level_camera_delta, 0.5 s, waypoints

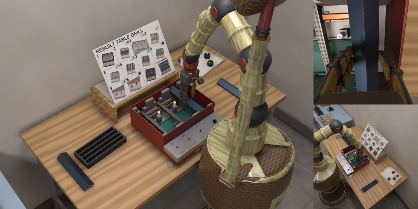R 159 1379 1447, 0 100 -1, 76 0 65, 55. Base. Camera 1503, 0 70 71, 100 0 0

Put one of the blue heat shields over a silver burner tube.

R500510500500500500510 B500500500
